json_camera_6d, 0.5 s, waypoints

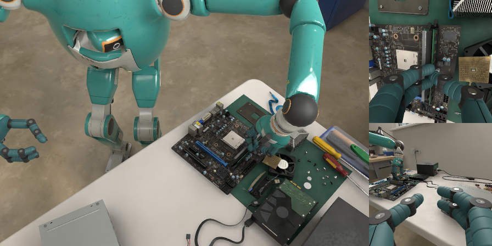R -345 51 784, 94 31 -13, -32 75 -58, 20, tips 0 -19 146, 12 18 146, -12 18 147. L 194 63 940, -24 39 89, 67 73 -13, 0, tips 0 6 144, 12 -2 145, -12 -2 145. Camera 835, 0 -61 -79
{"right": {"position": [-0.345, 0.051, 0.784], "rotation": [0.085, -0.587, -0.805, -0.322, 0.748, -0.580], "gripper": 0.020, "thumb": [0.000, -0.019, 0.146], "index": [0.012, 0.018, 0.146], "middle": [-0.012, 0.018, 0.147]}, "left": {"position": [0.194, 0.063, 0.940], "rotation": [0.700, -0.566, 0.436, 0.672, 0.728, -0.133], "gripper": 0.000, "thumb": [0.000, 0.006, 0.144], "index": [0.012, -0.002, 0.145], "middle": [-0.012, -0.002, 0.145]}}

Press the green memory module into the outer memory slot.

{"right": {"position": [-0.345, 0.051, 0.784], "rotation": [0.085, -0.587, -0.805, -0.322, 0.749, -0.580], "gripper": 0.020, "thumb": [0.000, -0.019, 0.146], "index": [0.012, 0.018, 0.146], "middle": [-0.012, 0.018, 0.147]}, "left": {"position": [0.191, 0.062, 0.942], "rotation": [0.699, -0.566, 0.436, 0.672, 0.729, -0.132], "gripper": 0.000, "thumb": [0.000, -0.008, 0.137], "index": [0.012, 0.008, 0.140], "middle": [-0.012, 0.008, 0.140]}}
